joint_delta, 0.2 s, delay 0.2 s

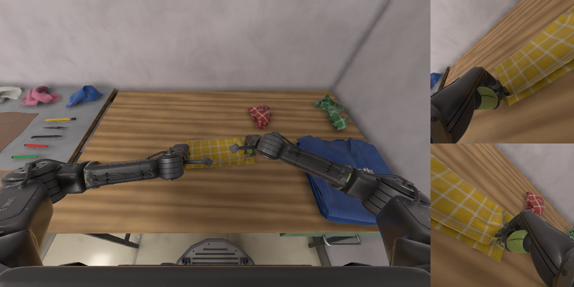R joints 44 40 -67 108 23 -72 61, 490 -139 804, 1 0 -100, 100 7 1, 0, tips 14 47 124, 23 56 127, 4 44 123, -12 47 121, -28 49 109. L joints 54 39 -88 116 13 -81 88, 450 117 804, 9 2 -100, -99 -7 -9, 0, tips 13 -49 123, 22 -52 126, 4 -49 125, -13 -47 121, -27 -49 109. Torso joints 421. Base. Head 0 52. Camera 98 0 1383, 61 0 -79, 0 -100 0

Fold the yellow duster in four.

R498501499504495497503500t502498498i498500498m500514502r499517502l499515501 L498500500503498497502500t502505499i499498498m500487501r499484501l498484501 B500500500
